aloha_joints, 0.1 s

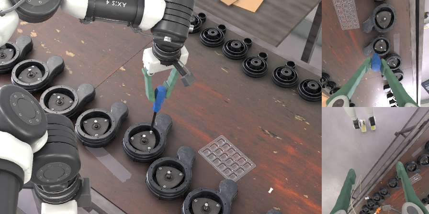R joints 156 -9 -92 87 -83 39 -172, 424 86 406, 0 0 -100, 0 100 0, 124. L joints -39 145 36 58 -73 34 -146, 636 560 213, -9 8 -99, -95 -30 6, 23. Torso joints 466. Camera 503 -343 1241, 10 64 -77, 99 -12 3
[-0.685, 2.527, 0.635, 1.012, -1.280, 0.595, -2.541, 0.19, 2.727, -0.159, -1.610, 1.517, -1.443, 0.686, -3.002, 1.00, 0.466]

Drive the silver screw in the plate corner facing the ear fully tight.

[-0.707, 2.509, 0.708, 0.998, -1.336, 0.546, -2.134, 0.00, 2.726, -0.158, -1.610, 1.519, -1.442, 0.685, -3.001, 1.00, 0.466]
